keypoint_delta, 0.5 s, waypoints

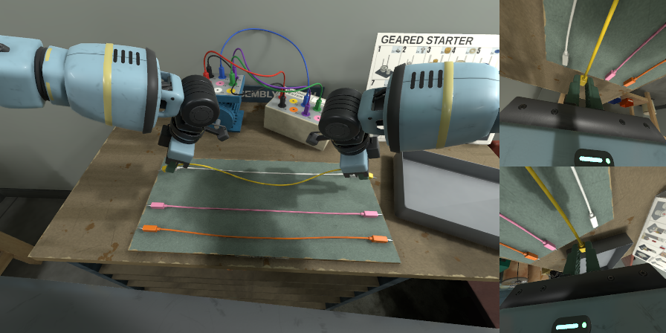R 279 415 323, 54 84 3, 24 -19 95, 11. L -196 412 343, -49 87 0, 9 5 -99, 11. Base. Camera 1348, 0 77 63, 100 0 0

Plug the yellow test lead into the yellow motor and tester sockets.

R487442535426525559436524528 L477417567610529531606529508 B500500500
